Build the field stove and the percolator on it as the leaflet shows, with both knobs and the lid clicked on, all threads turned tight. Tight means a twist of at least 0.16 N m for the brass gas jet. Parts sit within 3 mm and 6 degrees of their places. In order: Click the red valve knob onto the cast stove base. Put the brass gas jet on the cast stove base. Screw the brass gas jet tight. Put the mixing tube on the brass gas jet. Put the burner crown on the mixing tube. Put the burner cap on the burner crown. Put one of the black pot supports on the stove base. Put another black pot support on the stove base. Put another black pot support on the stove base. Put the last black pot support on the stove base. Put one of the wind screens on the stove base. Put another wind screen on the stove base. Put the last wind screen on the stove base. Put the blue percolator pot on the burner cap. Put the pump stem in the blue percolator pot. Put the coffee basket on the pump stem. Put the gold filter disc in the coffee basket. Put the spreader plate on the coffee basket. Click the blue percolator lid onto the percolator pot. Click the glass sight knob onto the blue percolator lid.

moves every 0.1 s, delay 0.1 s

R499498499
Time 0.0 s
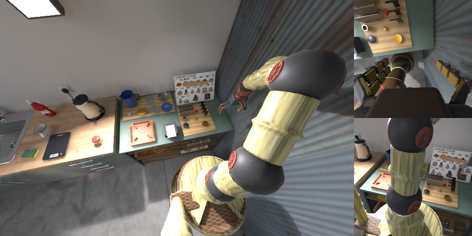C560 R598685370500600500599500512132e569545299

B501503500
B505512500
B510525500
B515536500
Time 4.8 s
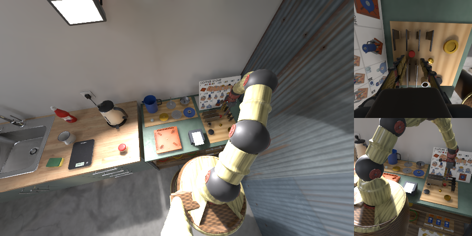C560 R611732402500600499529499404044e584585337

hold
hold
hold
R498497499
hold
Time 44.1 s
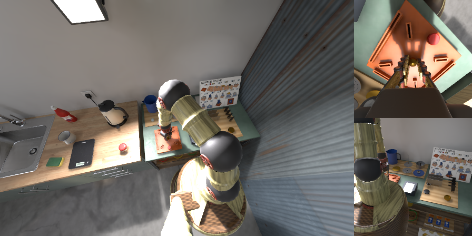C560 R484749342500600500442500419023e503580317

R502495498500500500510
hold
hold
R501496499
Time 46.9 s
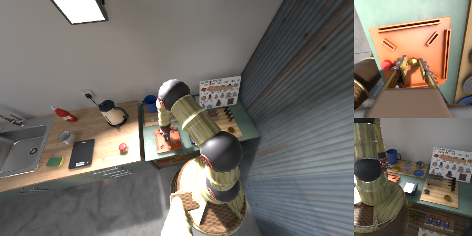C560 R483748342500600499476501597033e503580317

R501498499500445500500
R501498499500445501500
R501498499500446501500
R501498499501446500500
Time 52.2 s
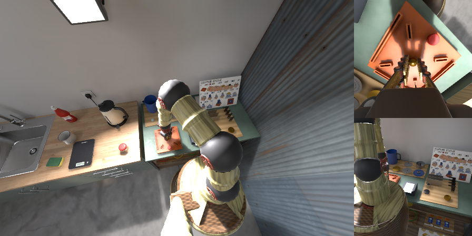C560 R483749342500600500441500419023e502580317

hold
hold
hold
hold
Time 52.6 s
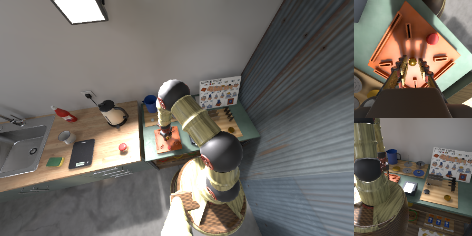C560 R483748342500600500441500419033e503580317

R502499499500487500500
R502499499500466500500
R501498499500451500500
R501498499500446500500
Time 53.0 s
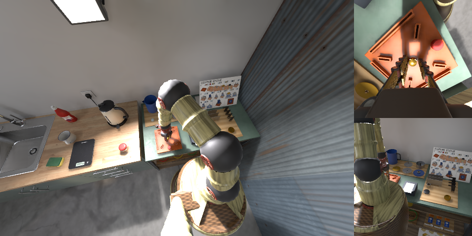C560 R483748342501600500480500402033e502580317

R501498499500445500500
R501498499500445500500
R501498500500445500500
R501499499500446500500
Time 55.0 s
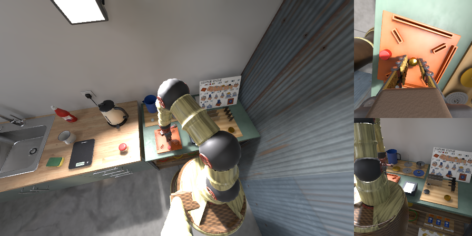C560 R483748342501600500440501580033e502580318

R501498499500446501500
R501498500500446500500
R501498500501445500500
R501499499500445500500
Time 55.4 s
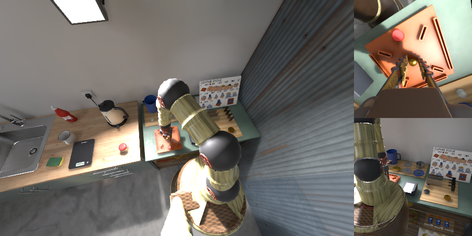C560 R483748342500600500401500511033e502580318

R501499498500458500500
R501499499500480500500
hold
hold
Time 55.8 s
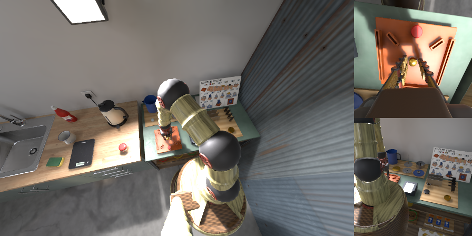C560 R483748342501600500407500462033e502580318

R501498499500500500467
hold
hold
hold
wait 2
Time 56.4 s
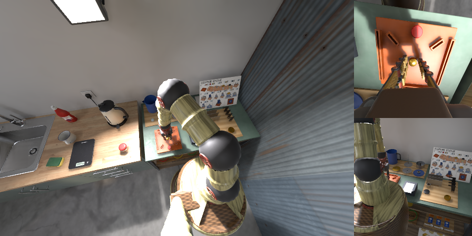C560 R483748342501600500407500462030e502580318

R501498499
hold
hold
hold
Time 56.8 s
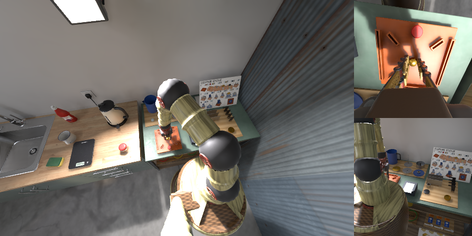C560 R483748342501600500407500462024e502580318

R501498499500512501500
R501498499500534501500
R501498499500550500500
R501498499500554500500
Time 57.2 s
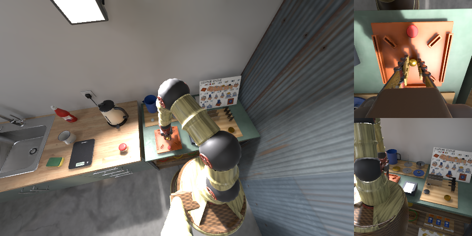C560 R483748342500600500401500485023e502580318

R501498499500554500500
R501498499500554500500
R501498499500555500500
R501498499500555500500
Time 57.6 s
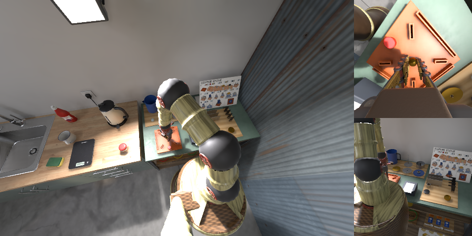C560 R483748342500600500421500561023e502580318

R502498498500555500500
R502498498500555500500
R502498498500554500500
R501498498500554500500
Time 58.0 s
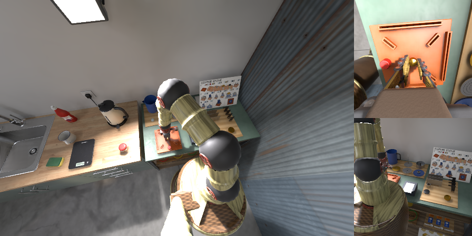C560 R483748342500600500491500600023e502580318

R501498498500555500500
R501498498500555501500
R501497498500555501500
R501497498500554500500
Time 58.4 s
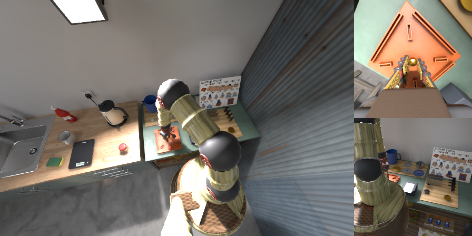C560 R483749342500600500566500575023e502580317

R501497498499554500500
R501497498500555501500
R501497498500555500500
R501497498500554500500
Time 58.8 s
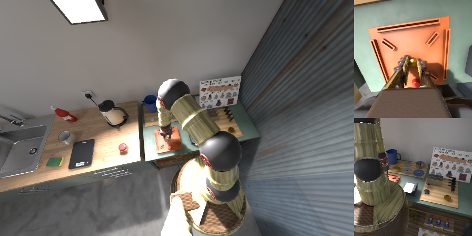C560 R484749342500600500600500503023e502580317

R500497498500555501500
R500497498500555501500
R500497498500555501500
R500497499500555500500
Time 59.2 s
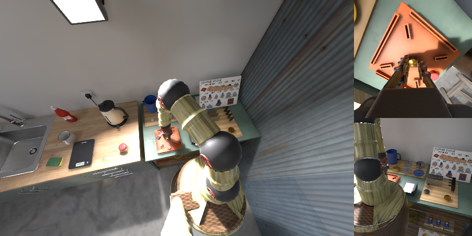C560 R484749342501600500571500429023e502580317

R501497499500554500500
R501497499500554501500
R501497499500555501500
R501497499500555500500
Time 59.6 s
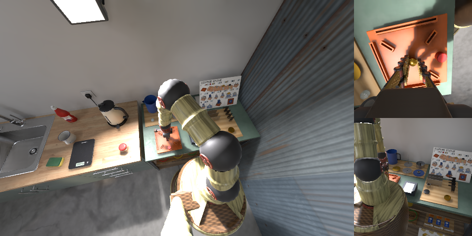C560 R484749342500600499497500400023e503580318

R501497499500542500500
R501497499500520500500
hold
hold
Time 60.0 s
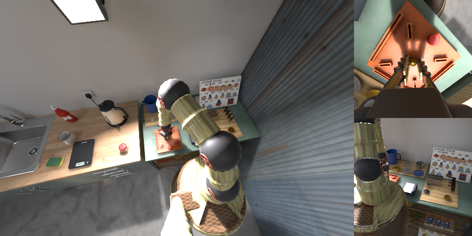C560 R484749342500600500442499419023e503580318

R501497499500500500510
hold
hold
hold
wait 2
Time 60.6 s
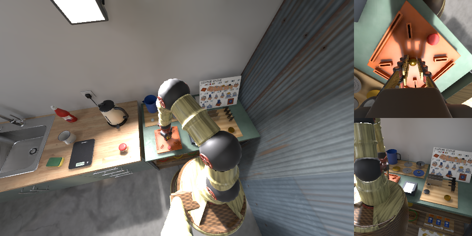C560 R483748342500600500442500419029e503580318

R501499499500497500500
R501499499501479500500
R501498499501459500500
R501498499500449500500
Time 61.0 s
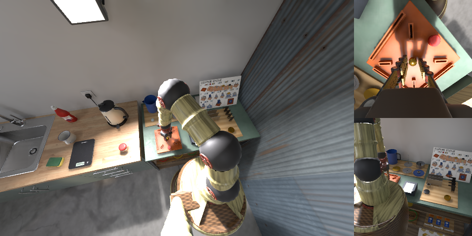C560 R483748342500600500453500412033e502580318

R501498499500448500500
R501499499500448500500
R501498499500448500500
R501498499500448500500
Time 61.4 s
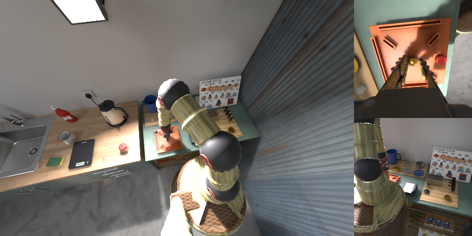C560 R483748342500600500527500404033e502580318

R501498499500448500500
R501499499500448500500
R501498499500448500500
R502498499500448500500
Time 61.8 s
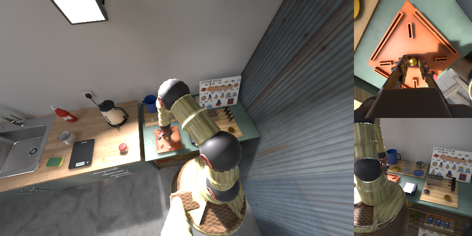C560 R483748342500600500587500451033e502580318

R501498499500448500500
R501499499500448500500
R501499500500448500500
R501498500500448500500
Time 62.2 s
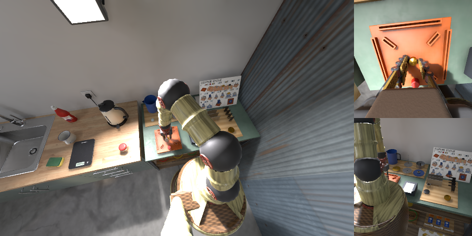C560 R483748342500600500596500526033e502580318

R501498499500448500500
R501498499500448500500
R501498499500448500500
R501498499500448500500
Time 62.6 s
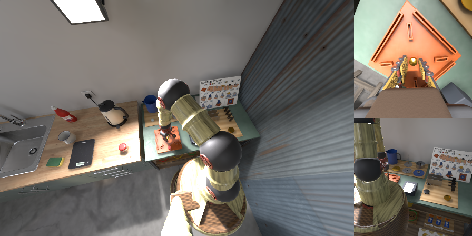C560 R483748342500600500550500587033e502580318

R501499499500448500500
R501499499500448500500
R501498500500448501500
R501498499500448501500
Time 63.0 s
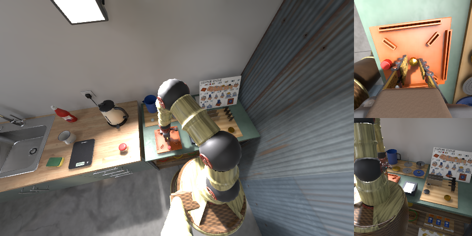C560 R483748342501600500475501597033e502580318

R501498499500448500500
R501498499501448500500
R501498499501448500500
R501499499500448500500
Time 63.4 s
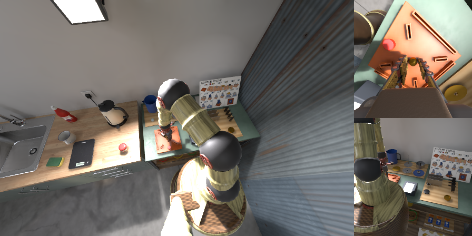C560 R483748342500600500409500542033e502580317

R501499499500452500500
R501498499500470500500
R501498499500489500500
hold
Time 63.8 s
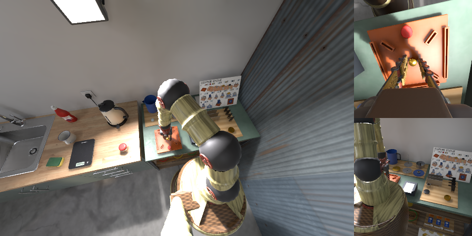C560 R483748342500600500401500489033e502580318

R502499499500500500467
hold
R501498499
hold
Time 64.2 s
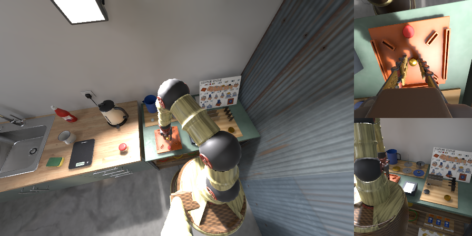C560 R483748342501600500401501487033e502580318

hold
hold
hold
hold
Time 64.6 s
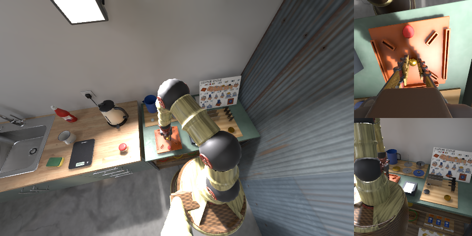C560 R483748342501600500401501487025e502580318

hold
hold
R501498499500504501500
R501498499500522501500
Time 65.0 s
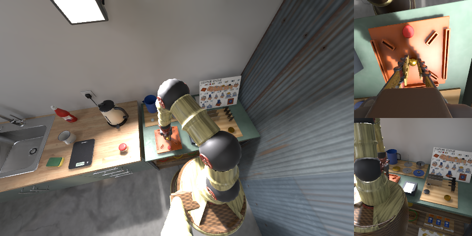C560 R483748342501600500401501487023e502580318

R501498499500541500500
R501498499500550500500
R501498499500552500500
R501498499500552500500
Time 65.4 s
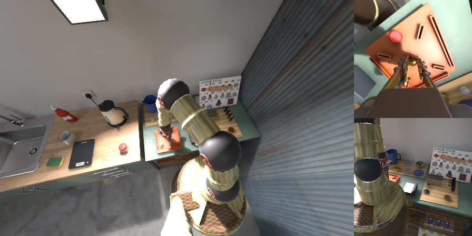C560 R483748342500600500407500537023e502580318

R501498499500552500500
R501498498500552500500
R501498498500552500500
R501498498500552500500
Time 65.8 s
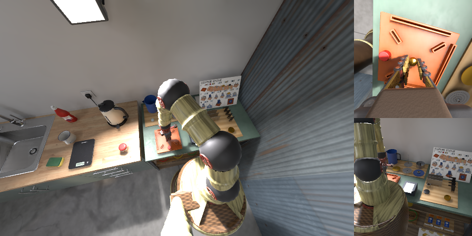C560 R483748342500600500460500592023e502580317

R501498498500553501500
R501498498500553501500
R501498498500552500500
R501498498500552500500
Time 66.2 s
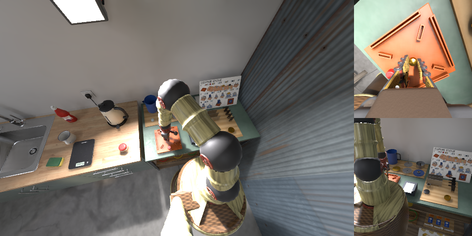C560 R483748342500600500537500593023e502580317

R501498498500552500500
R501498498500552501500
R501498498500552501500
R501498498500552500500
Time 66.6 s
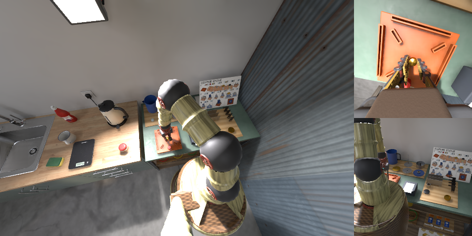C560 R483748342500600500591500541023e502580317

R501498498500552500500
R501498498500552501500
R501498498500552501500
R500498498500552500500
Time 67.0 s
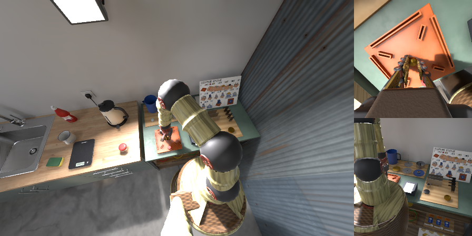C560 R484749342500600500594500465023e502580317

R500498498500552500500
R501498499500553501500
R501498499500553501500
R502498499500553500500
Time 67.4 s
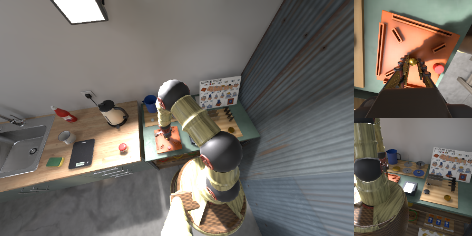C560 R483749342500600500542500409023e503580317

R502498499500554500500
R501498499500554500500
R501498499500550500500
R502498498500532500500
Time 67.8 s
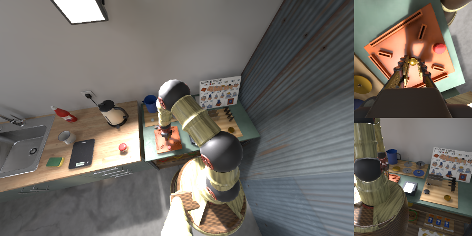C560 R483748342500600500467500406024e503580317

hold
hold
hold
R501498499500501500513
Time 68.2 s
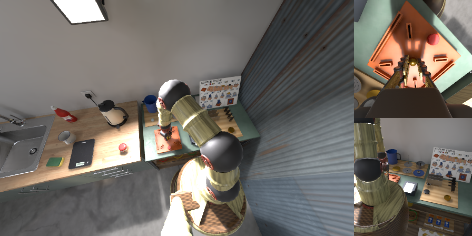C560 R483749342500600500442500419023e503580317

hold
hold
hold
hold
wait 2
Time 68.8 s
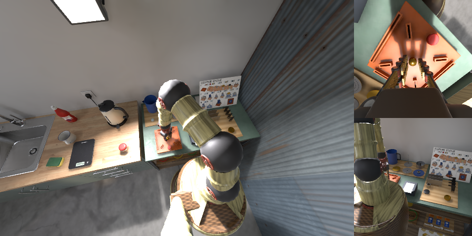C560 R483748342500600500441500419036e503580317

hold
R501493499
R501485499
R504476501500497500500
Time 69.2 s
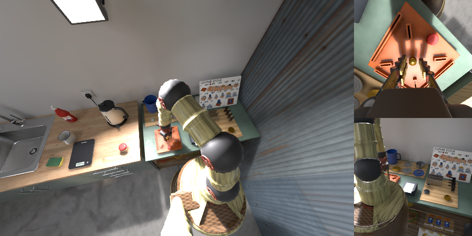C560 R483747342500600500441500419036e503579317

R511470502500493500500
R517471506500489500514
R524479508500485500500
R527488509500483500500
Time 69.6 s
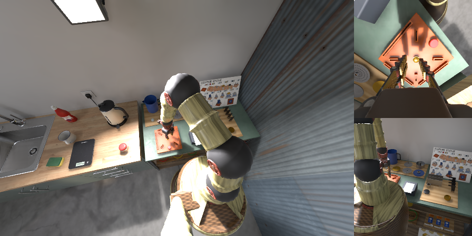C560 R488736344500600500452500412036e509570314

R528494510500482500500
R528496510500482499500
R528498509500482499500
R528498509500481500500
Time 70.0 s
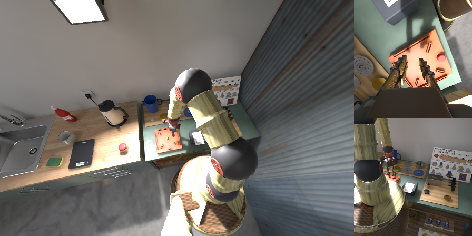C560 R500734349500600500477500403036e517568315

R528498509500481500500
R529498509501482499500
R529498509501482499500
R528498509500481500500
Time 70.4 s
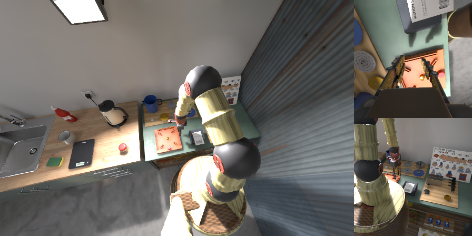C560 R511734353500600500505500400050e524567318

R528498509500481500500
R528498509500482499500
R528498509501482499500
R528498509501482500500
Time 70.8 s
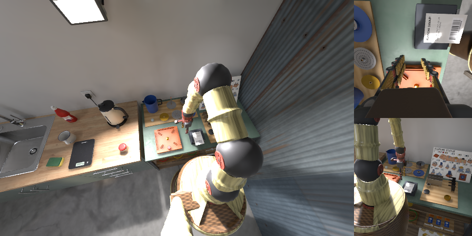C560 R523733357500600500532500405050e532567321

R528498509500482500500
R528498510500482499500
R529498509500481499500
R529498508500481499500
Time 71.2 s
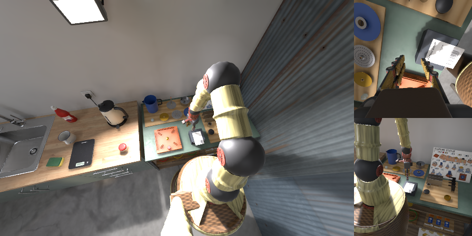C560 R534733362500600500557500418050e539568323

R528498509500482499500
R528498509501482500500
R528498509501482500500
R528498509500482499500
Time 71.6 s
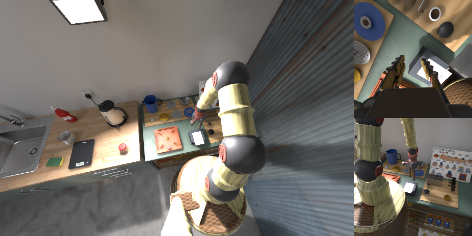C560 R546733366499600500577500437050e547568325

R528498509500482499500
R528499509500481499500
R528498509500482500500
R528498509500482500500
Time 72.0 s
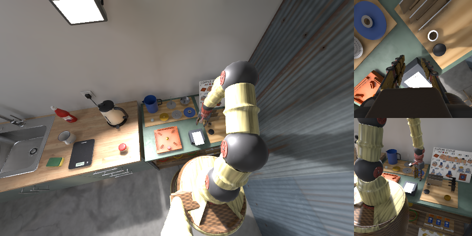C560 R557733371500600500592500461050e554569327

R528498509501482499500
R527499509501482499500
R527499509500481499500
R526503509500482499500
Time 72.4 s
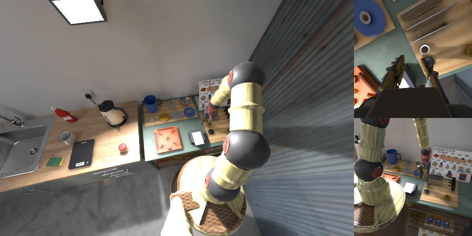C560 R569733375500600500599500487050e561571328

R525509507500483500500
R520513506500487500500
R512515503500492499500
R504511501501496499500
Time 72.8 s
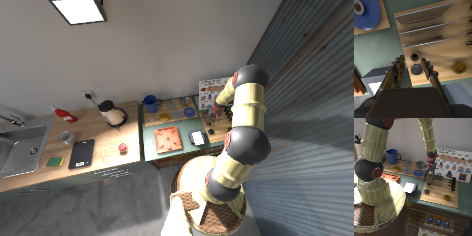C560 R579739379500600499599501510050e568577332

R500504499
hold
hold
hold
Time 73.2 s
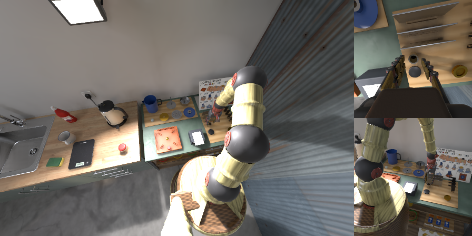C560 R579740379500600500599500512050e569578332

hold
hold
R498500500
hold
hold
